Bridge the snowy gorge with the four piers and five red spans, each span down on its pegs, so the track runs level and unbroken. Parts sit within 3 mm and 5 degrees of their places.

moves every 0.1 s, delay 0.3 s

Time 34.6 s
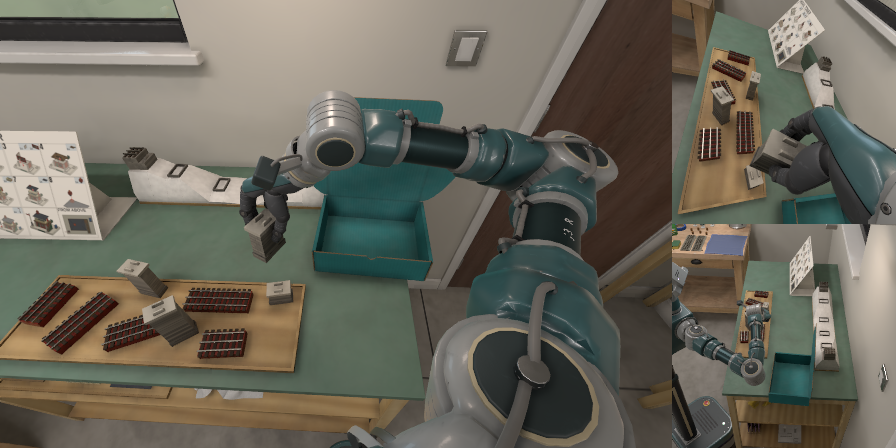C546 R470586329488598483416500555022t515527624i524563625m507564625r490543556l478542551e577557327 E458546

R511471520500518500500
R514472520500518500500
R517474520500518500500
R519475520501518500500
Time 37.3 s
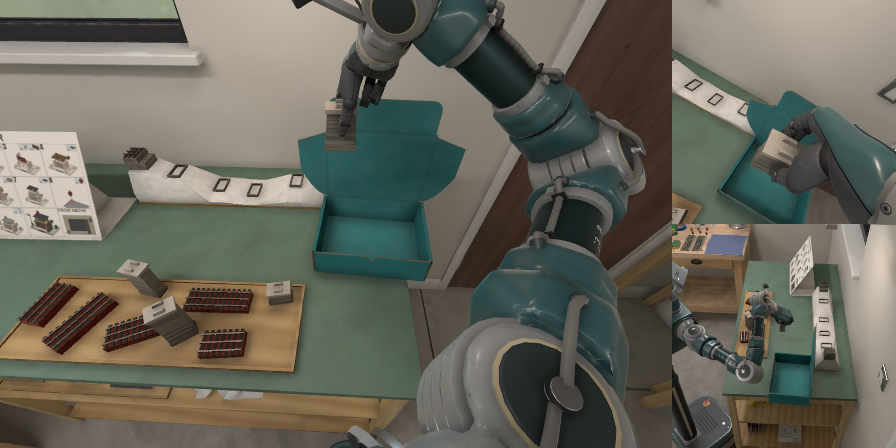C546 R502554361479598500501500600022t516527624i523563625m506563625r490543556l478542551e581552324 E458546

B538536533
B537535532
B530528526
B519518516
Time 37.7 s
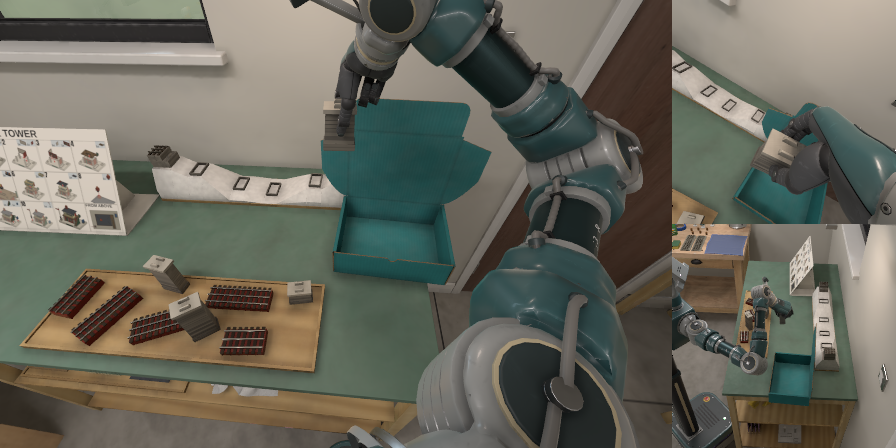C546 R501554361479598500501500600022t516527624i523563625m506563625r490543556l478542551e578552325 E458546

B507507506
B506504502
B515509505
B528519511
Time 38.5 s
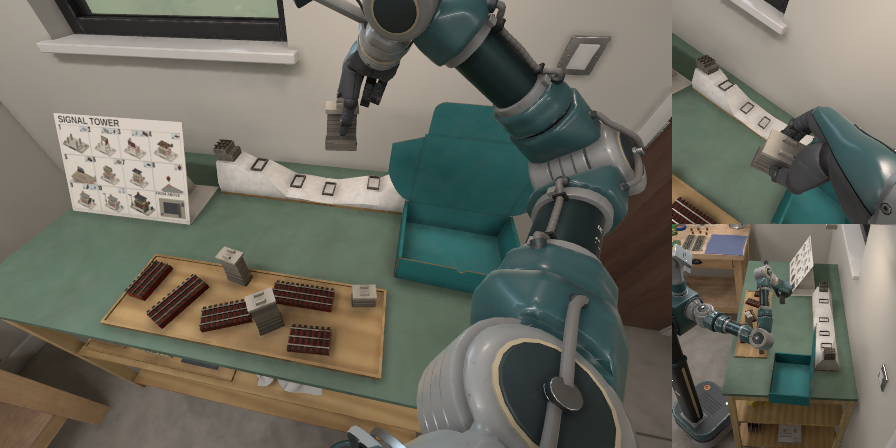C546 R502554361478598500501500600022t516527624i523563625m506563625r490543556l478542551e578552325 E458546

B548534519
B543531518
B536525516
B528519512
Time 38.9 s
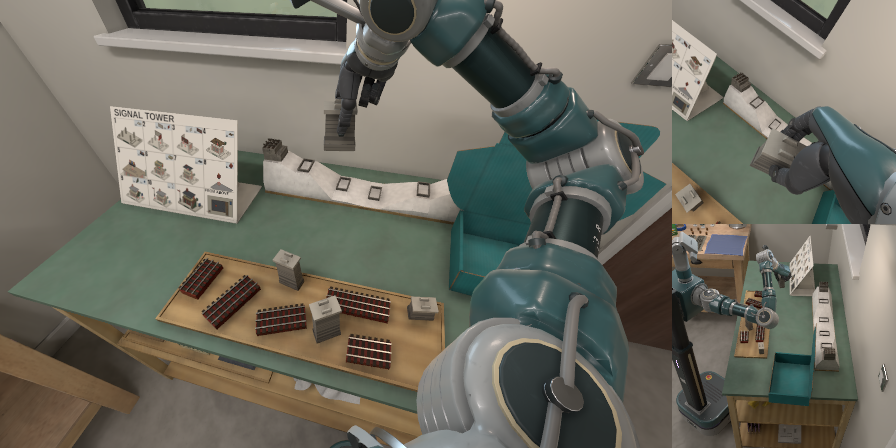C546 R502554361479598500501500600022t516527624i523563625m506563625r490543556l478542551e581552324 E458546

B517511507
B506504502
hold
hold
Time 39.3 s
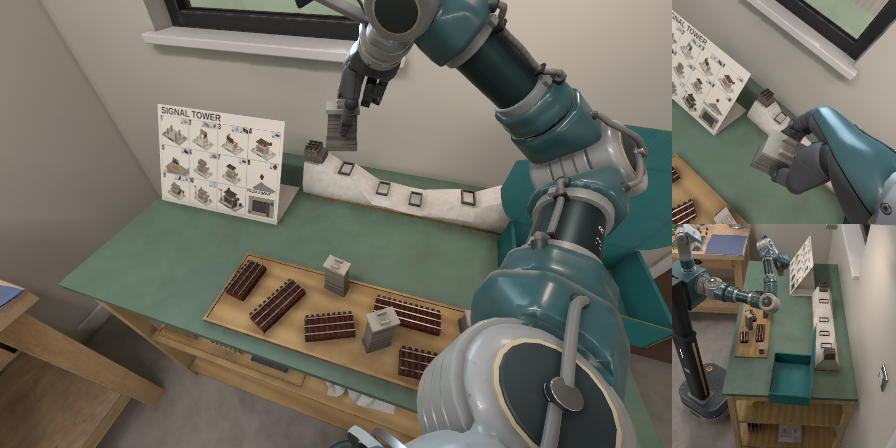C546 R503554361479598500501500600022t516527624i523563625m506563625r490543556l478542551e583552323 E458546

hold
hold
hold
hold
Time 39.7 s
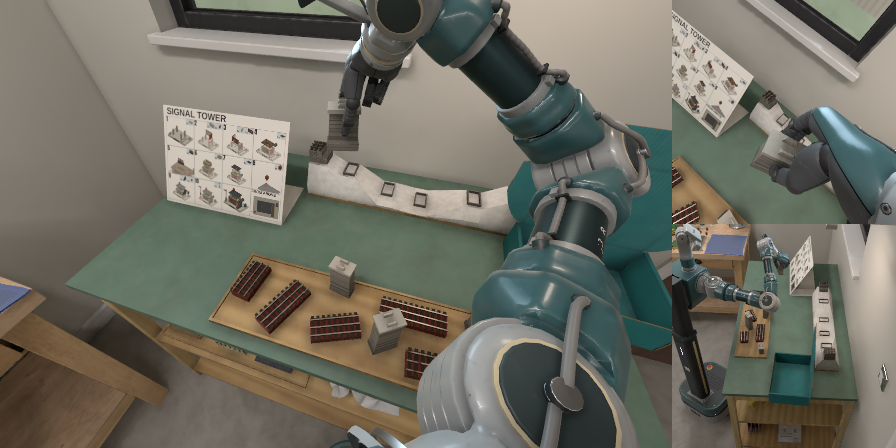C546 R503554361479598500501500600022t516527624i523563625m506563625r490543556l478542551e581552323 E458546

hold
hold
hold
R504495508500503500500
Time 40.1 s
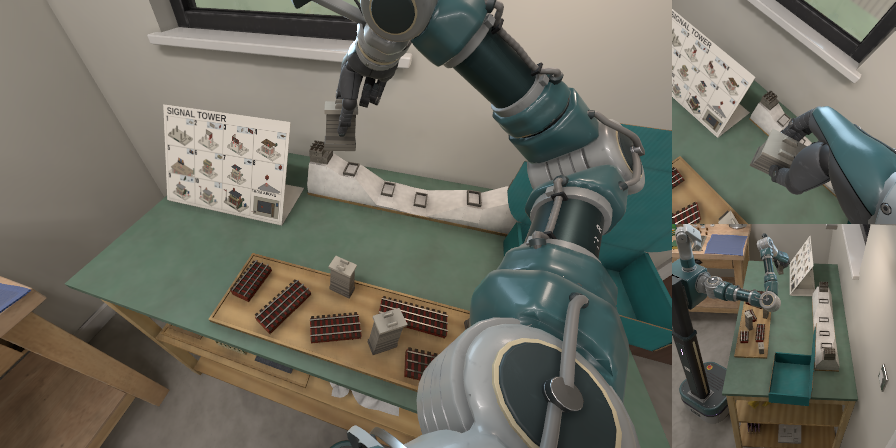C546 R502554361479598500501500600022t516527624i523563625m506563625r490543556l478542551e581552324 E458546

R510490518500508500500
R519488528500512500500
R526488534500516500500
R535492532500518500500
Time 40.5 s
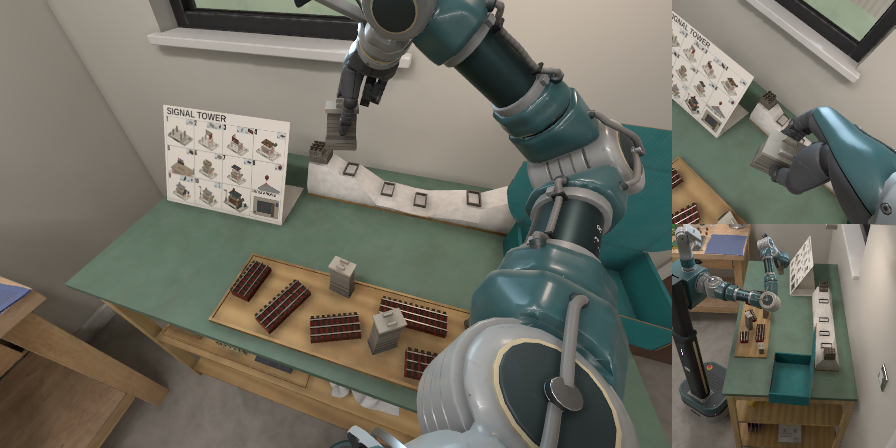C546 R503553363479598501503500600022t516527624i523563625m506563625r490543556l478542551e581552324 E458546

R542497526501518500500
R547501520501519500500
R548503517501519500500
R547505516500519500500
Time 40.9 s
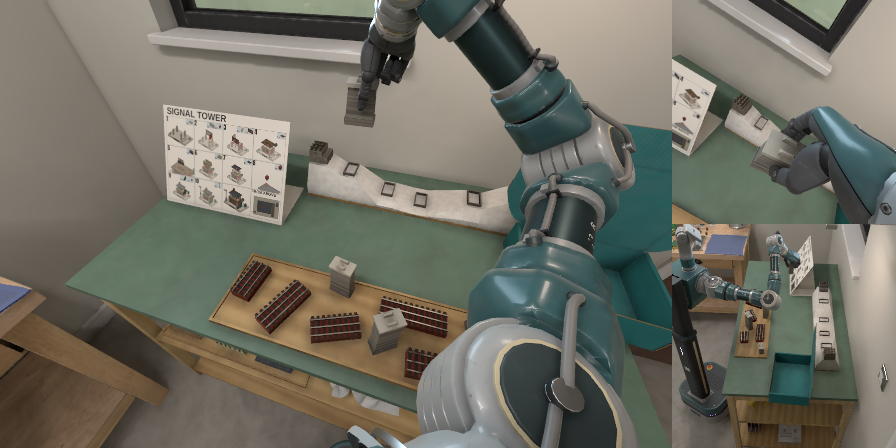C546 R514549377480598504525501597022t516527624i523563625m506563625r490543556l478542551e580552325 E458546

R546506514500518499500
R546507513500518499500
R546507512501519500500
R546510511501519500500
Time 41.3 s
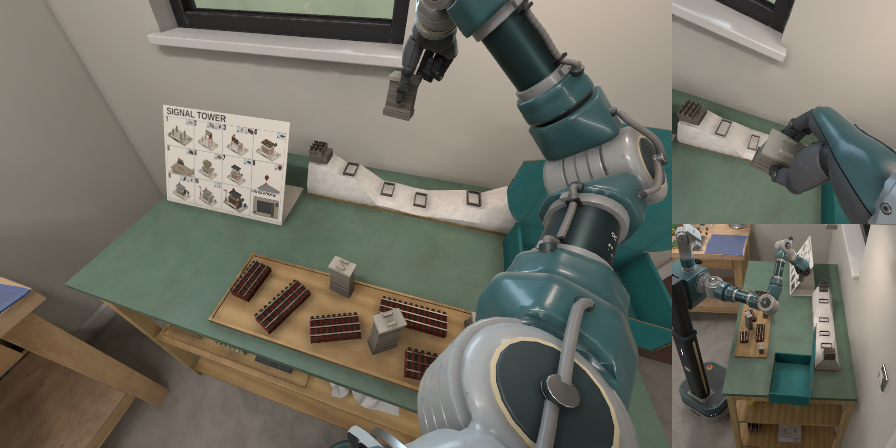C546 R535551386481598510551500586022t516527624i523563625m506563625r490543556l478542551e586552320 E458546

R546512511500518500500
R544515512500518500500
R543518511500519499500
R540522511500519499500
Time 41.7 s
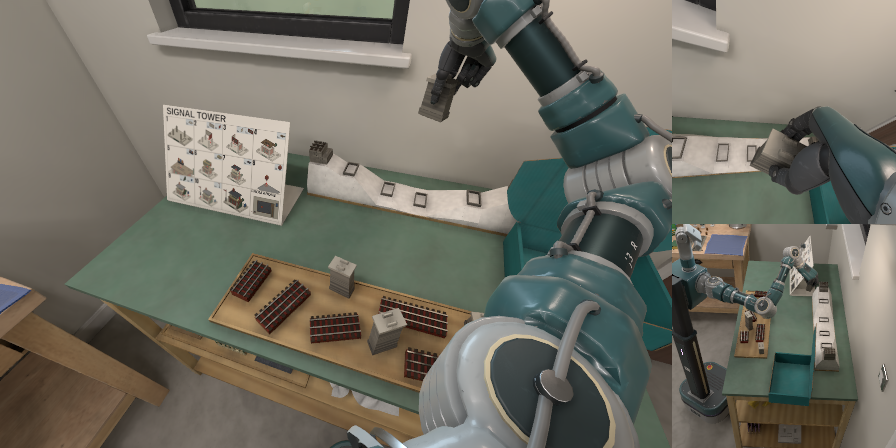C546 R555555393485598515573500569022t516527624i523563625m506563625r490543556l478542551e591553315 E458546

R538525510501518500500
R535529509501518500500
R533532508500519500500
R529536508500519499500
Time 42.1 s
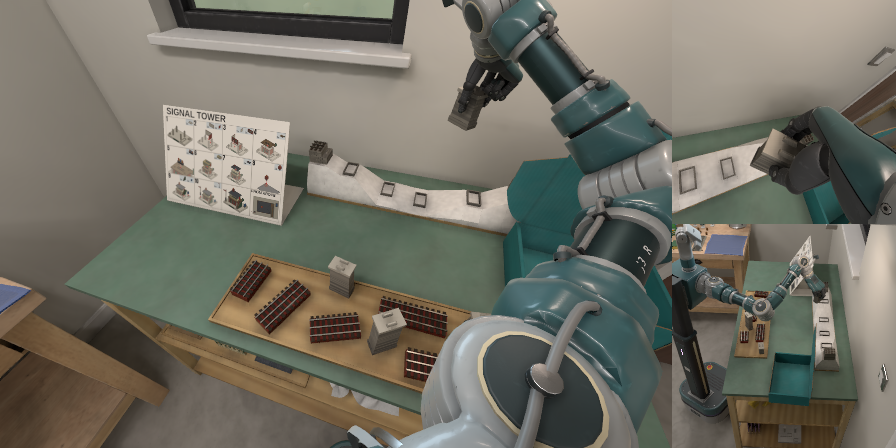C546 R574563399490598518589500546022t516527624i523563625m506563625r490543556l478542551e593553312 E458546

R524539508500518499500
R521540506500518500500
R520541505500518500500
R518543505500518500500
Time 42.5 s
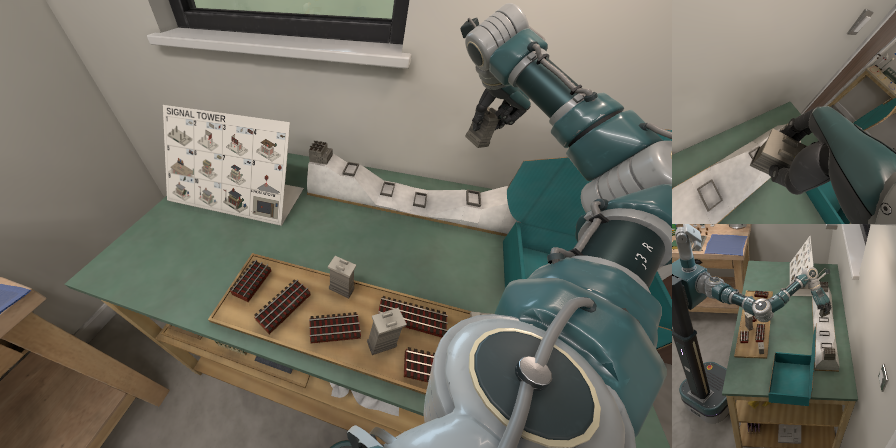C546 R589578403496598520598500520022t516527624i523563625m506563625r490543556l478542551e593553311 E458546

R515544504500518500500
R511543503500518500500
R508541501500517500500
R504533500500511499500
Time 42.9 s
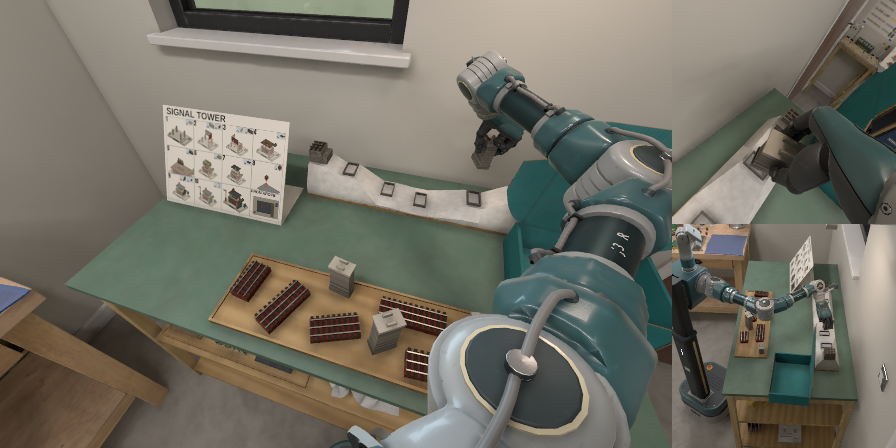C546 R599597406502598520600500492022t516527624i523563625m506563625r490543556l478542551e590554316 E458546

R502523499500506499500
R500511498
R499502497
Rt500519494i499491497m499490495
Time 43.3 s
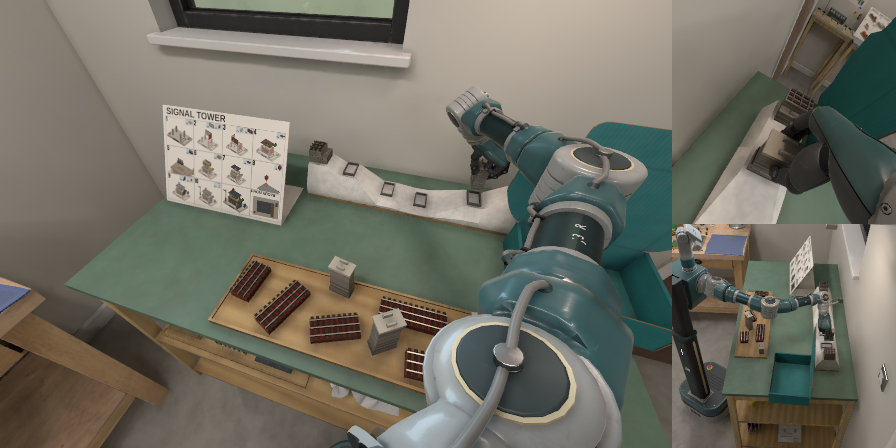C546 R603615408507598519595499470022t516527624i523563625m506563625r490543556l478542551e583559322 E458546

hold
hold
hold
hold
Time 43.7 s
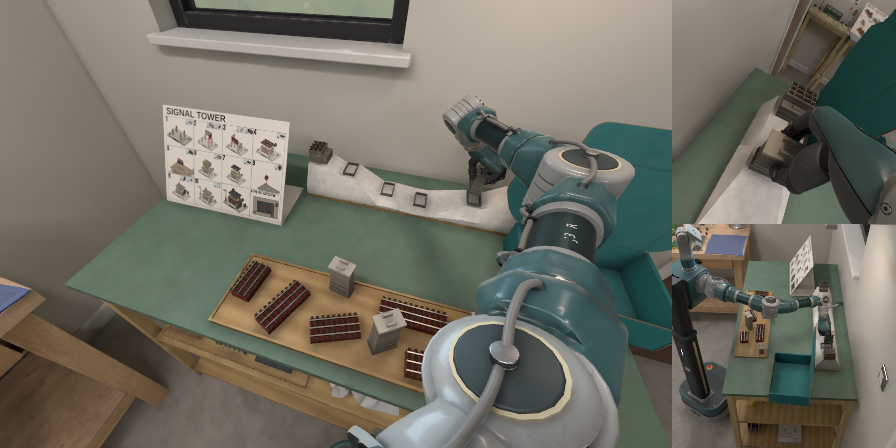C546 R603618408508598519595499468022t515527624i523563625m506563625r490543556l478542551e582560323 E458546

R499498499e497498503
hold
hold
hold
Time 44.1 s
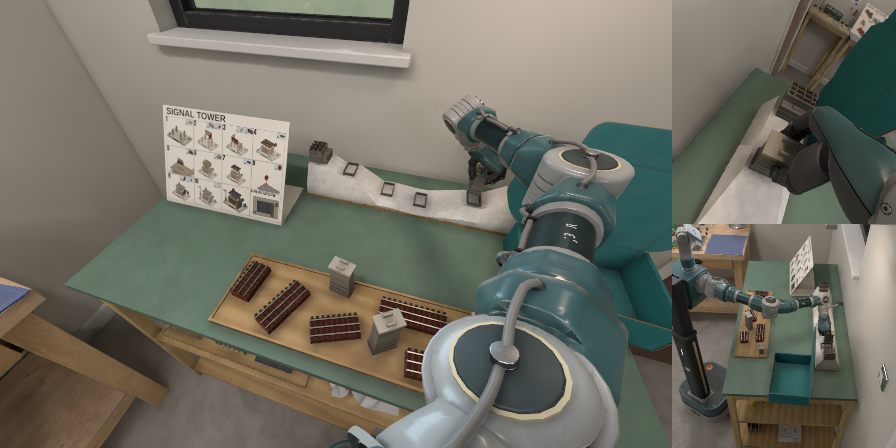C546 R603618408508598519595499468022t515526624i523563625m506563625r490543556l478542551e582560323 E458546

hold
R501500496
R502501495501500500500
R503501494
R503501494
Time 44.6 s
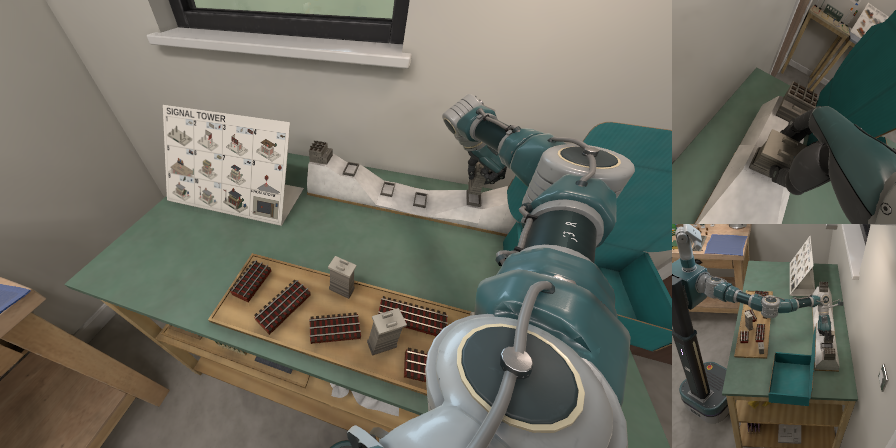C546 R603618408508598519595499468022t515526624i523563625m506563625r490543556l478542551e581559323 E458546

R504502494
R503502495
R501503496
R500504498
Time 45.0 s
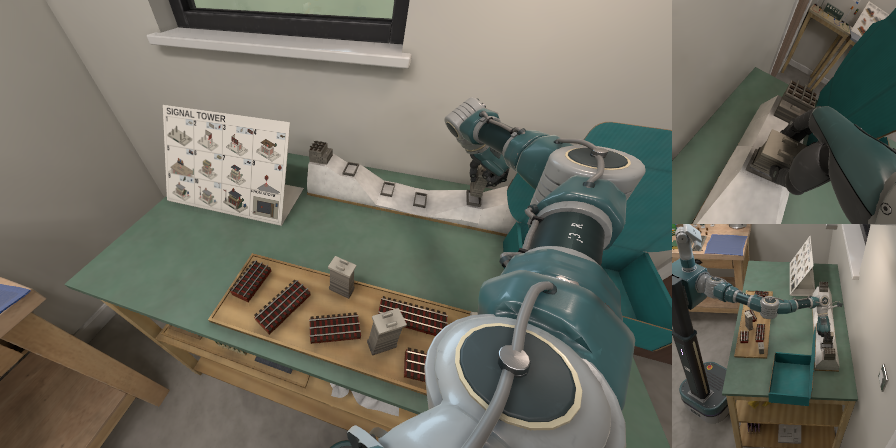C546 R604619406508598520595499468022t515526624i523563625m506563625r490543556l478542551e583559322 E458546

R500504498
R499504498
R499505498
R500505498
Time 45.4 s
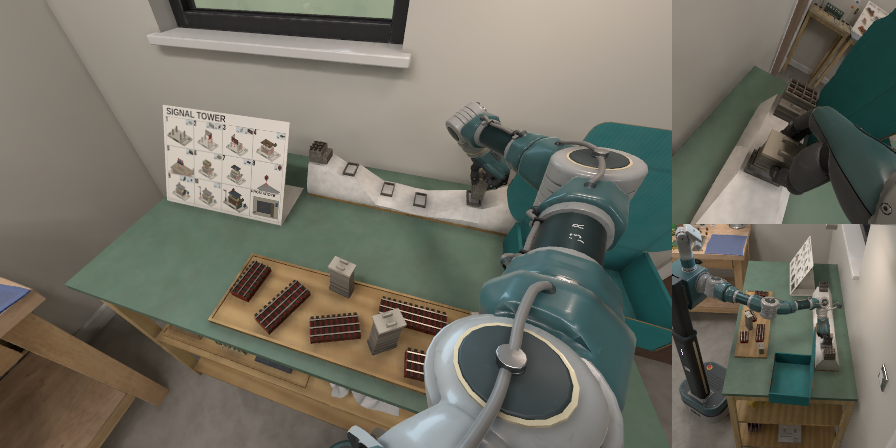C546 R605621406508598520595499468022t515526624i523563625m506563625r490543556l478542551e584559321 E458546

R500504498
R499504498
R499504498
R500504498
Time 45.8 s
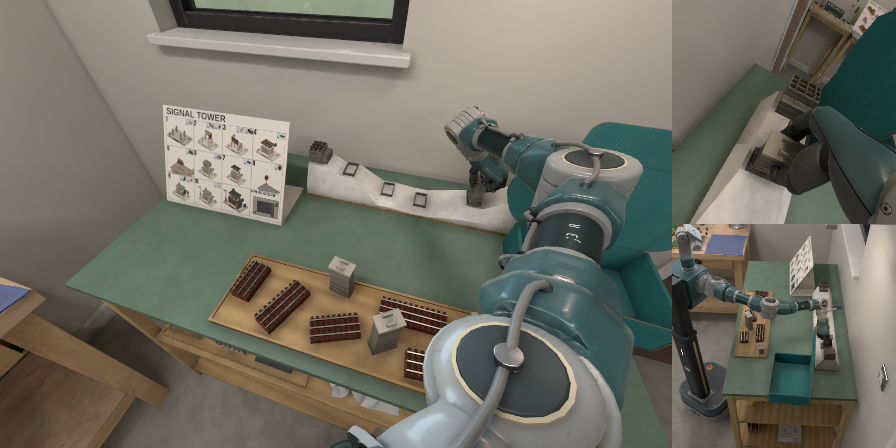C546 R605624406508598520595499468022t515526624i523563625m506563625r490543556l478542551e583559321 E458546

R500502498
R500500498
hold
hold
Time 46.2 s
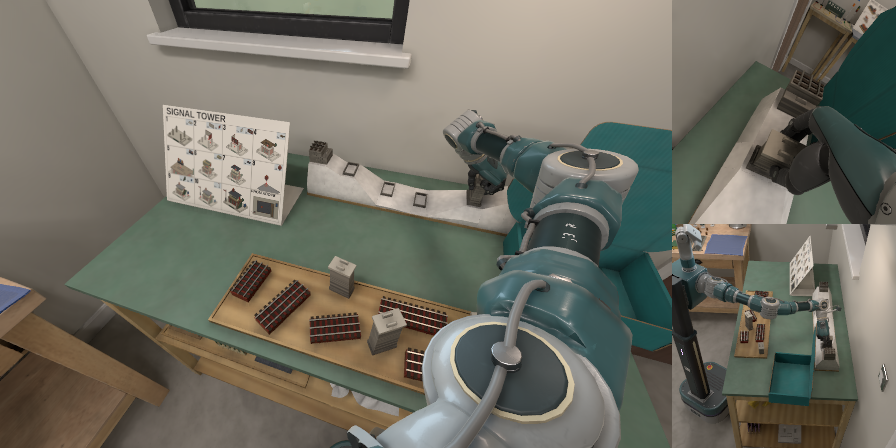C546 R605626406508598520595499468022t515526624i523563625m506563625r490543556l478542551e583560322 E458546

Rt501517496i499492498m500492497
Rt500507499i500497499m500497499
Rt500499500i500501500m500501500
hold
Rt500499500i500502500m500501500
Rt500498500i500502500m500502500
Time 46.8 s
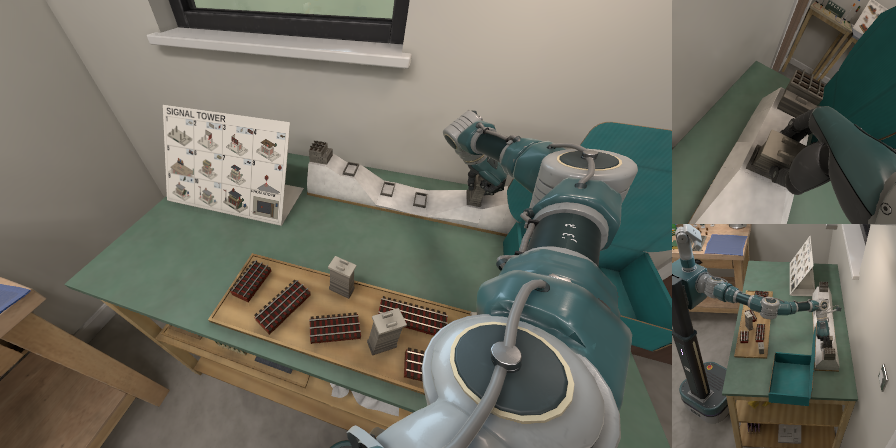C546 R605626406508598520595499468023t515525625i523563625m506564625r490543556l478542551e583560322 E458546

Rt500496500i500505500m500505500
Rt500491500i500511500m500511500r500499502l500499501
Rt500492500i500512500m500512500r500498506l501498505
Rr500498504l501499504
Rr500498506l501498504
Rr500499505l501498503
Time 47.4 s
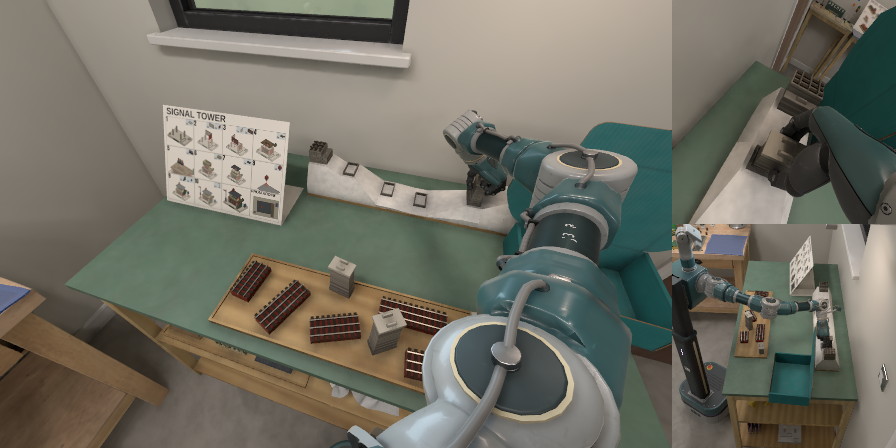C546 R605626406508598520595499468036t515520625i523570625m506571625r490543556l478541551e583560322 E458546

Ri500501500
Rr500500502l500500502
hold
Rr500500501
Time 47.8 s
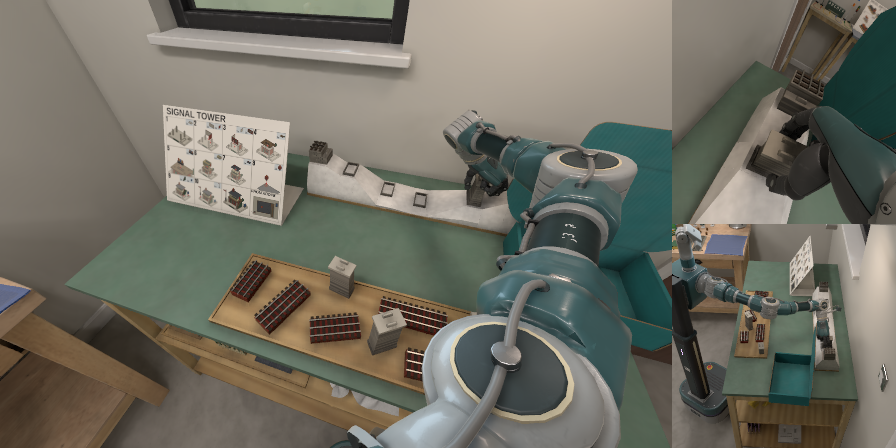C546 R605626406508598520595499468049t515514624i523579625m506579625r490540564l479538557e583560322 E458546

Rl500501501
Rt500498500i500502500m500502500
R500489498t500493500i500507500m500508500
R499477498501499500500t500491500i500508500m500509500
R497466497500498500500i500506500
R494461498500496501500
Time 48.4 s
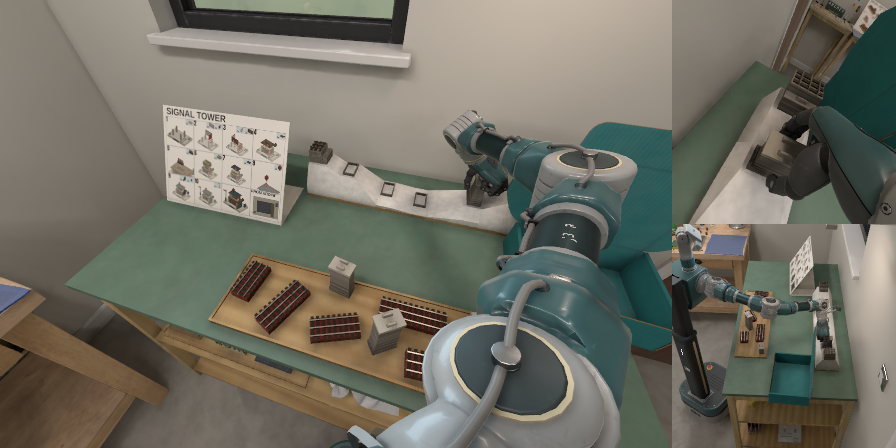C546 R605626406508598520595499468052t515513624i523581625m506580625r490540566l478539559e583560322 E458546

R493470499499490501500
R494483499498484500500
R493490499498482500500
R492491498497481500500
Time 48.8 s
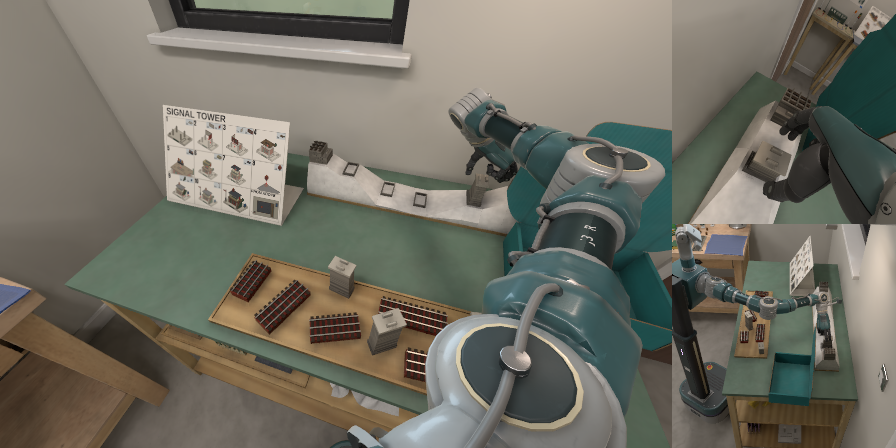C546 R603611406506598520596500473068t515505624i524588625m506588625r490540566l478539559e586557320 E458546

R491489498497481500500
R490489499498481500500
R489489499498481500500
R490489499498481500500
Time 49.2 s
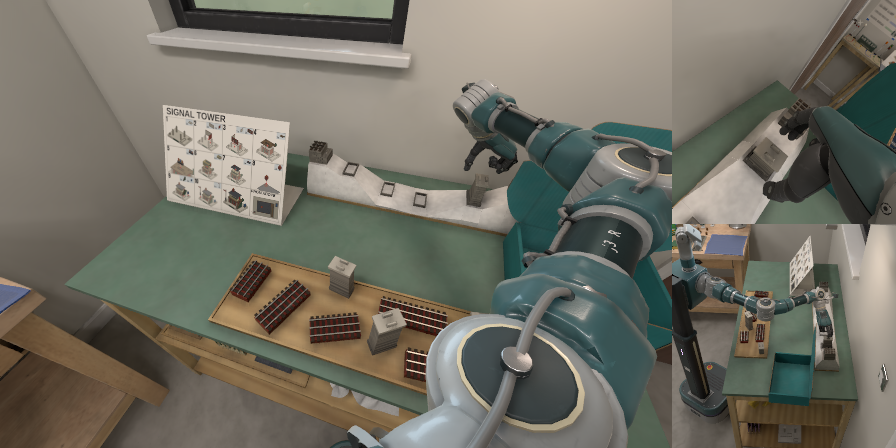C546 R600607406501599517600499500068t515505624i524588625m506588625r490540566l478539559e590555315 E458546

R489488499498481499500
R488488499498481499500
R487488500498481499500e505502495
R488488499498481499500
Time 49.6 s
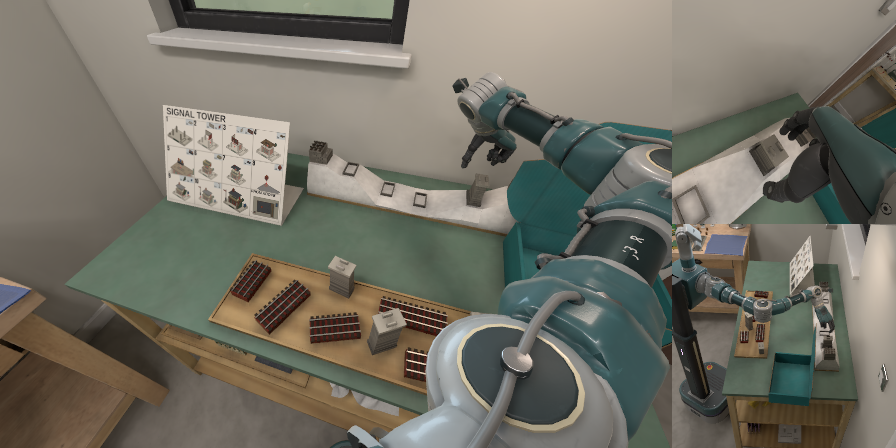C546 R596603406497599513596500528068t515505624i524588625m506588625r490540566l478539559e594553311 E458546

R487489499498481499500
R486489499498481498500
R486488498498481498500
R485489497498481498500
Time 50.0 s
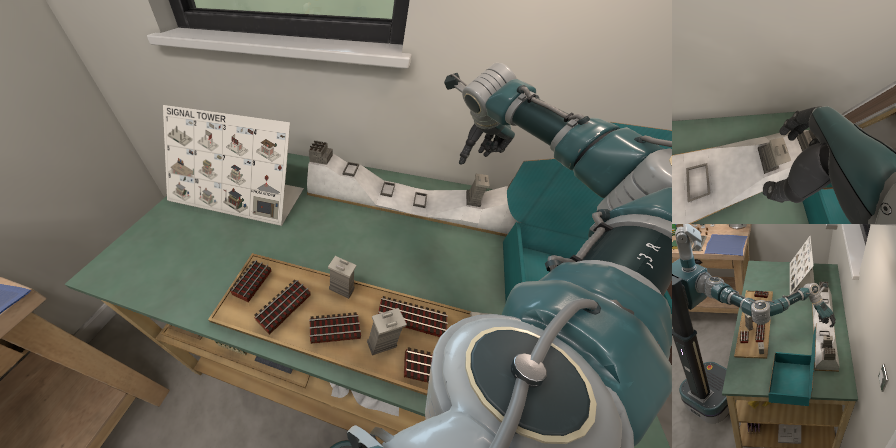C546 R590598406495600508584500555068t515505624i524588625m506588625r490540566l478539559e596552308 E458546

R484490496498482499500
R484490495499481499500
R484491494499481498500
R484492492499481497500
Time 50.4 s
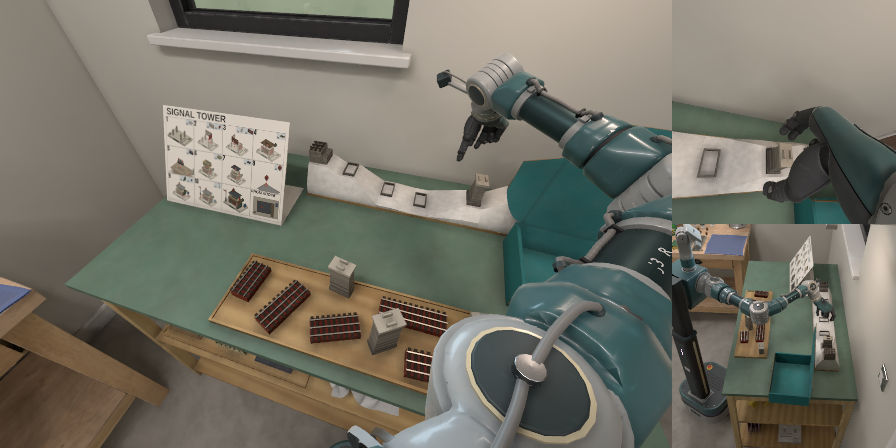C546 R584593406497600503565500576068t515505624i524588625m506588625r490540566l478539559e598552305 E458546

R482494491499481498500
R483494491499481498500
R483495489500482498500
R483497488500481498500
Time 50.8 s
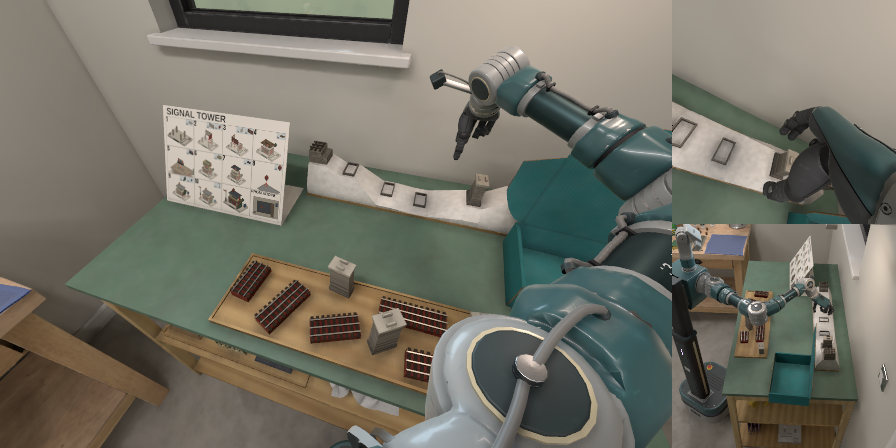C546 R577590403500600501540500592068t515505624i524588625m506588625r490540566l478539559e599551303 E458546

R483498487499481497500
R484499487500481497500
R483500486500481498500e504502493
R484501485500482498500e505504491
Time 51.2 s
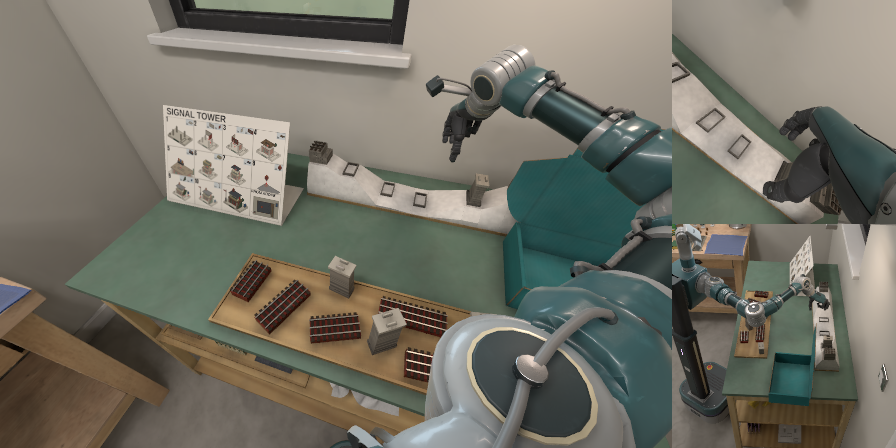C546 R570589399503600500512500599068t515505624i524588625m506588625r490540566l478539559e601550300 E458546

R485501485500481497500
R485502484501481497500
R485503483501481498500
R486504483501481498500
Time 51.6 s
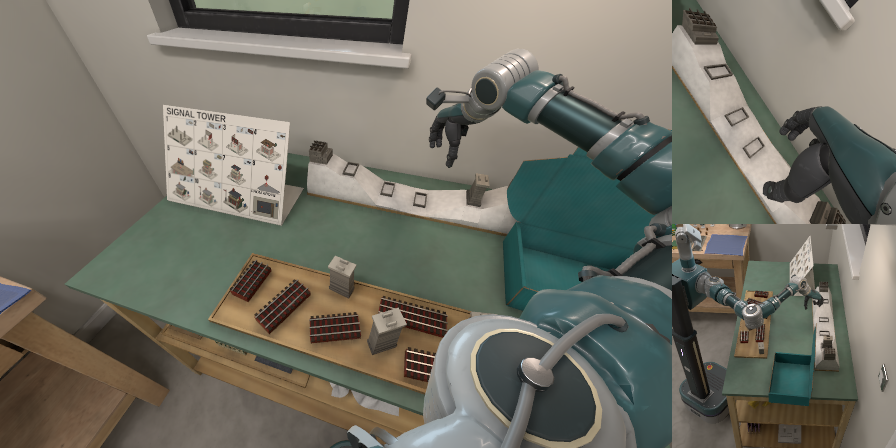C546 R563589393507600502484500599068t515505624i524588625m506588625r490540566l478539559e603551296 E458546

R486504483501481498500
R486505483501481498500
R486505483501481498500
R486505483501482498500
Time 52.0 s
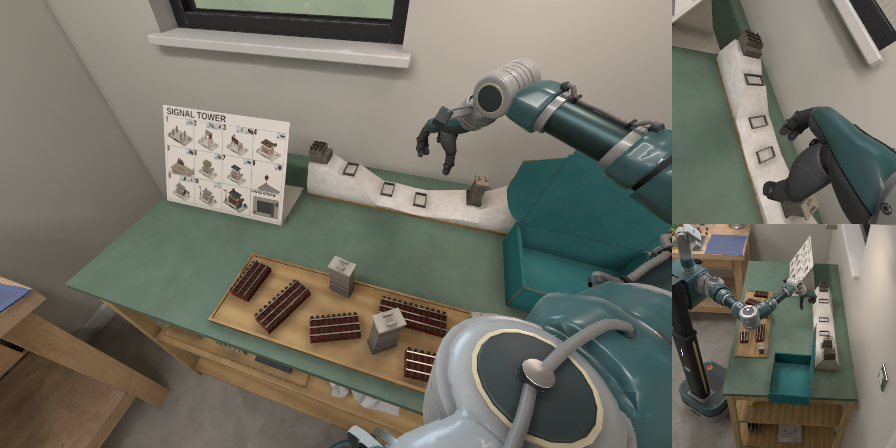C546 R557590387510599506456499590068t515505624i524588625m506588625r490540566l478539559e605550292 E458546

R485505483502481498500
R485505483502481498500
R485505482502481498500e502506496
R485505483502481498500e501506498
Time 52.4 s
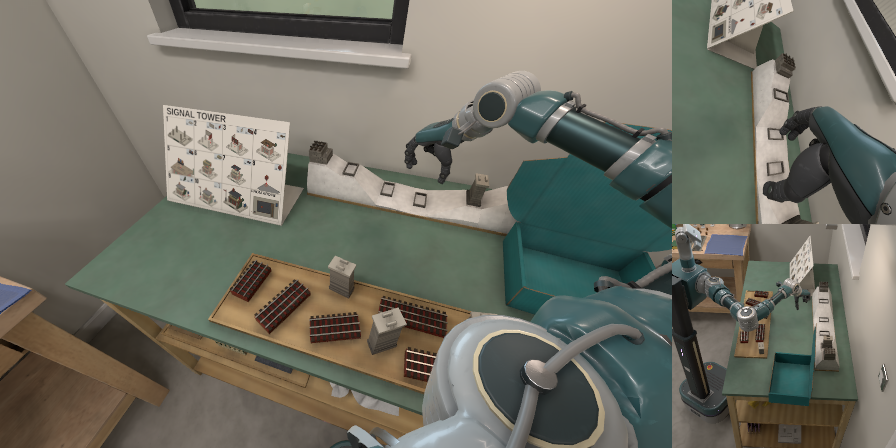C546 R551593380511599510433500574068t515505624i524588625m506588625r490540566l478539559e607551289 E458546

R485505483502481499500e501506498
R485505483502481499500
R485505483502481499500
R485505483502481499500
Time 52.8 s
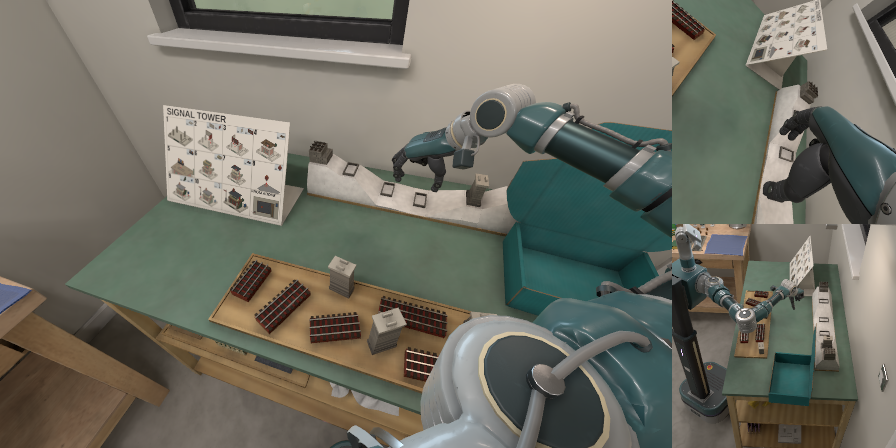C546 R545595373510598517414500552068t515505624i524588625m506588625r490540566l478539559e608552287 E458546

R484505483503481499500
R484505483503481499500
R484505484502481500500
R483505484502481500500
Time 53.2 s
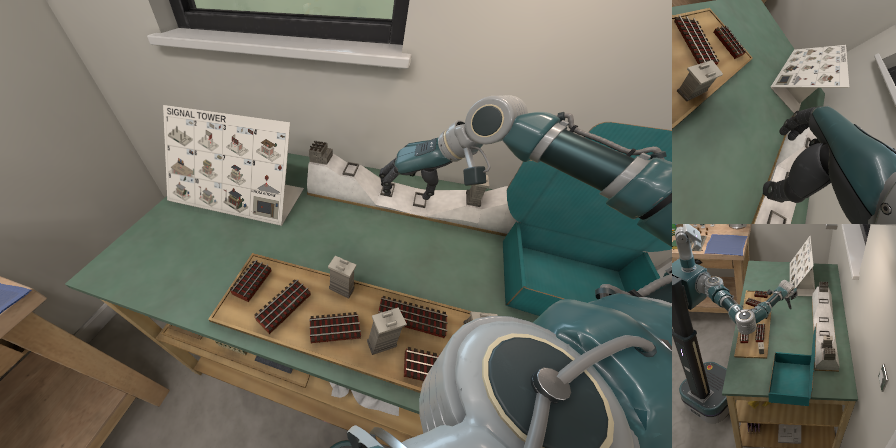C546 R538597366506597523403500525068t515505624i524588625m506588625r490540566l478539559e608554286 E458546

R483505484503482500500
R483505484503482500500
R483506484502481500500
R483506485502481500500
